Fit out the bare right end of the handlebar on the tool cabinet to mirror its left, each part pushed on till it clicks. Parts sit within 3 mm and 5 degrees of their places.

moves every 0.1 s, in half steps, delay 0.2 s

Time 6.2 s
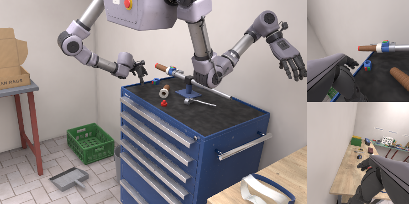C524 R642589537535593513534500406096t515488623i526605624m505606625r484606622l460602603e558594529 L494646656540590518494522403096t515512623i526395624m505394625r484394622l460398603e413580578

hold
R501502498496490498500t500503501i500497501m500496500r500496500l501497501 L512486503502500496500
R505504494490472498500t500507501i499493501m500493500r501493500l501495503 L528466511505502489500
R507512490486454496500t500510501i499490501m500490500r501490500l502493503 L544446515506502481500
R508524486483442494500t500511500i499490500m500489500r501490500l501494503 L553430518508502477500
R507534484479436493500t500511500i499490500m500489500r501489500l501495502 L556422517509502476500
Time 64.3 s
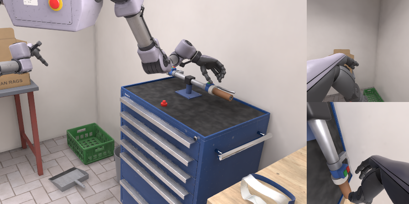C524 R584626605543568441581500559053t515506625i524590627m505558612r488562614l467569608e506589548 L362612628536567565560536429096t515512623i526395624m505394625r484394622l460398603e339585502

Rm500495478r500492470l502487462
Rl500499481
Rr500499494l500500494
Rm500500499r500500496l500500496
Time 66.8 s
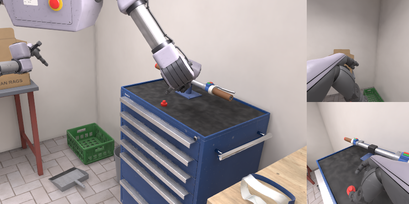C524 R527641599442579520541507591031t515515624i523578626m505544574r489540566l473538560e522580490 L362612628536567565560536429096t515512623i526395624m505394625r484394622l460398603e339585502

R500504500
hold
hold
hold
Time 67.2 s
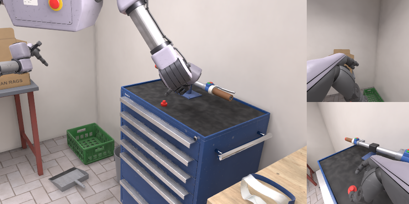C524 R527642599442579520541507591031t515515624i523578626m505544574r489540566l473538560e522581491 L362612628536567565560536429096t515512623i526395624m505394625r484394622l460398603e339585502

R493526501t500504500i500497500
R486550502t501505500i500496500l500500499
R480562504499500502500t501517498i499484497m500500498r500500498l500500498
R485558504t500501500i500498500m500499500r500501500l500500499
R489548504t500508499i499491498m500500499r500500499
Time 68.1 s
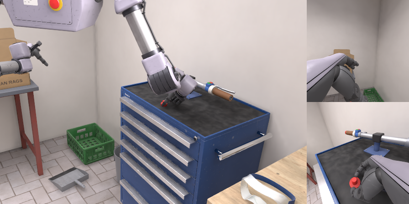C524 R522658600441578520541507591019t515523624i523570625m505543574r489540565l473538559e511590498 L362612628536567565560536429096t515512623i526395624m505394625r484394622l460398603e339585502

hold
Rt500503500i500499500
Rt500507500i500495500
Rt500510500i499492500
Rt500511500i499490500
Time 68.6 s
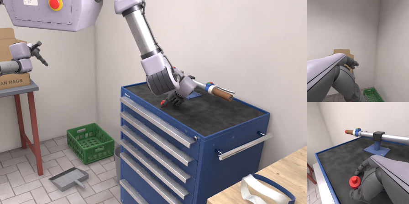C524 R522658600441578520541507591024t515520625i523574626m505543574r489540566l473538559e511590498 L362612628536567565560536429096t515512623i526395624m505394625r484394622l460398603e339585502

Rt500510500i499489500
Rt501512497i499487496m500500499r500500499l500500499
Rt503525490i498474489m500500497r500500497l500500497
Rt505537483i497464481
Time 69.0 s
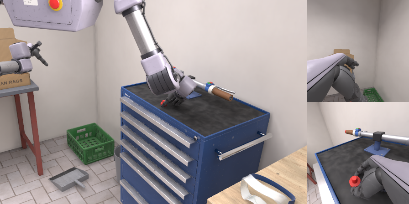C524 R522658600441578520541507591015t515526626i522569627m505543574r489540566l473538559e511590498 L362612628536567565560536429096t515512623i526395624m505394625r484394622l460398603e339585502

Ri497466483m500500497r500500497
Rt507539483i497464483m500500497r500500497l500500498
Rt507538484m500500497l500500498
Rt508538483i497464482m500500497r500500497l500500498
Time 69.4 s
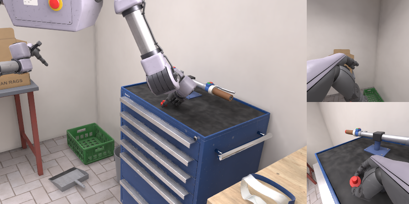C524 R522658600441578520541508591013t512527624i522566625m505544571r489540562l473538556e511590498 L362612628536567565560536429096t515512623i526395624m505394625r484394622l460398603e339585502

Rm500500497r500501497l500501498
R503496499
R512468497496500494500m500500497r500501497l500501498
R526436492492502488500
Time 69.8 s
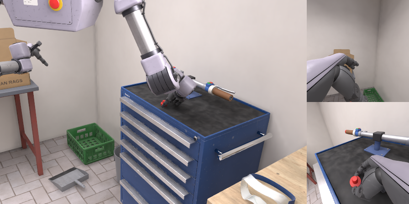C524 R522658600441578520541508591012t512528624i522567626m505544567r488541558l473538554e511590497 L362612628536567565560536429096t515512623i526395624m505394625r484394622l460398603e339585502

R553418485482508476500
R577416480472512465500t511537484m500501498r500501499l500501498
R597426476464514457500
R608438475461516451500
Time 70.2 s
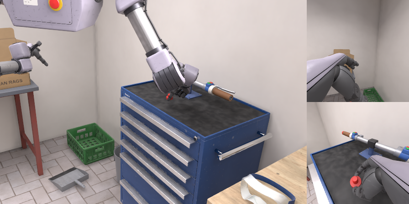C524 R533644597455588512547512588012t511528624i522567626m505544564r488542556l473539552e520583492 L362612628536567564560536429096t515512623i526395624m505394625r484394622l460398603e339585502

R612452472461518451500
R614460473460518449500
R619468471456518447500
R619476471456518447500t511538483r500501500l500501500
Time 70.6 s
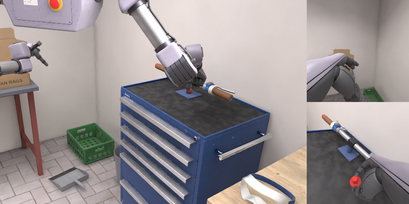C524 R557633590488599489562516577013t512528624i522567626m505545563r488542556l472540551e527579496 L362612628536567565560536429096t515512623i526395624m505394625r484394622l460398603e339585502

R619488471456518447500
R620496469455518444500
R609506473457516450500
R599514477460514453500
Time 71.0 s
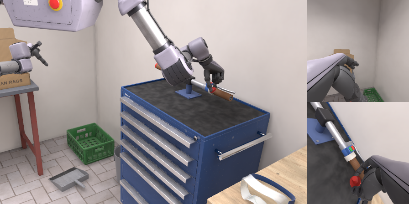C524 R583629582520589460577511563013t514528624i522567626m505545563r488543556l472540551e523585511 L362612628536567565560536429096t515512623i526395624m505394625r484394622l460398603e339585502

R579518485467512461500
R556518493475508469500
R540518499481506478500
R523516502487504485500
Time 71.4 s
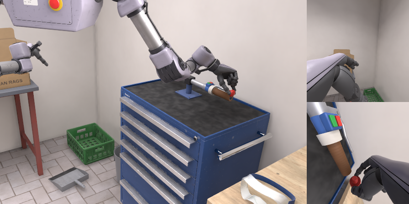C524 R601631578538569438584502554013t514528624i522567626m505545563r488543556l472541551e519587526 L362612628536567565560536429096t515512623i526395624m505394625r484394622l460398603e339585502

R509510504493502492500
R500504504
R498500504
hold
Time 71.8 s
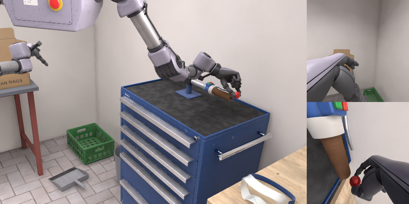C524 R604632578541563433585500552013t514528624i522567626m505545563r488543556l472541551e518587532 L362612628536567565560536429096t515512623i526395624m505394625r484394622l460398603e339585502

hold
hold
R498516499499502497500
R497528501499504497500
R494534504498504499500
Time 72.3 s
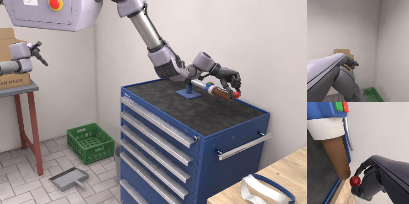C524 R604632579541562433585500552013t514528624i522567626m505545563r488543556l472541551e518587533 L362612628536567565560536429096t515512623i526395624m505394625r484394622l460398603e339585502

R495526506
R495518506
R494508508
R497502507
